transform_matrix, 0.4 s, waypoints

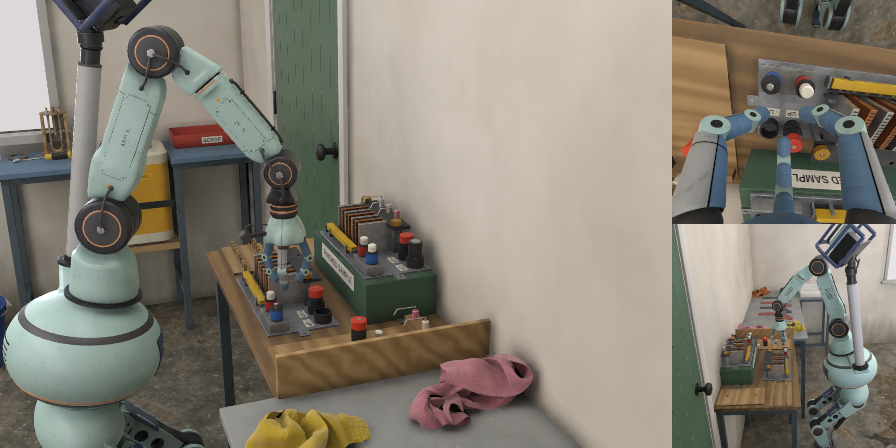R 321 -108 106, 0 0 -100, 40 92 1, 40, tips 0 -28 147, 24 14 147, -25 14 147. Base. Camera -87 -1645 782, 31 89 -33, 94 -33 -1
matrix: -0.915 0.403 0.002 0.321 0.403 0.915 0.005 -0.108 0.000 0.005 -1.000 0.106; gripper: 0.040; thumb: 0.000 -0.028 0.147; index: 0.024 0.014 0.147; middle: -0.025 0.014 0.147
base: 0.000 0.000 0.000

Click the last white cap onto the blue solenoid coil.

matrix: -1.000 -0.006 -0.006 0.438 -0.006 1.000 0.001 -0.214 0.006 0.001 -1.000 0.086; index: 0.025 0.014 0.147; middle: -0.024 0.014 0.147
